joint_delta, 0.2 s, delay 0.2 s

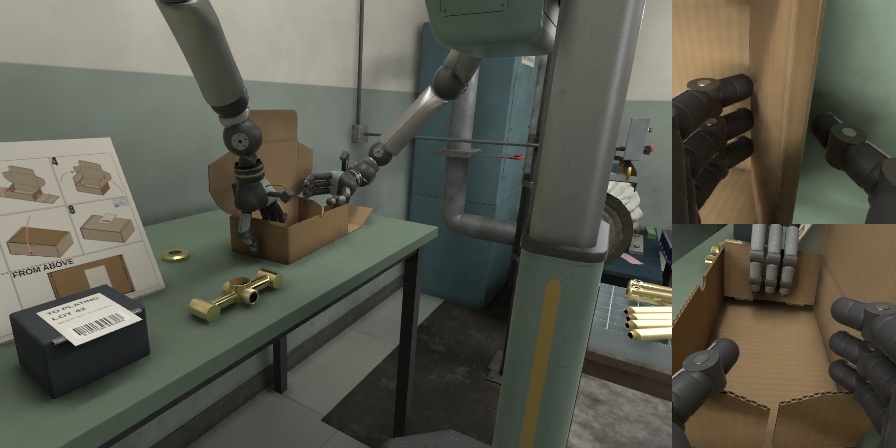R joints 42 41 -93 63 -5 61 113, 475 -102 96, 2 99 -14, 98 1 21, 58, tips 0 -39 144, 23 37 146, 0 37 147, -23 37 147. L joints 73 34 -116 93 -44 -9 57, 458 136 39, 0 -21 -98, -4 98 -21, 36, tips 0 27 145, 23 -28 147, 0 -27 147, -23 -27 147. Torso joints 896. Base. Camera -155 791 336, 52 -81 -28, -84 -55 2

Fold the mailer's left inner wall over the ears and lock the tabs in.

R493484500466492517512499t500500501i500500500m500500500r500495500 L498506498495503505491492t500491500i500501500m500500500r500501499 T499 B500500500
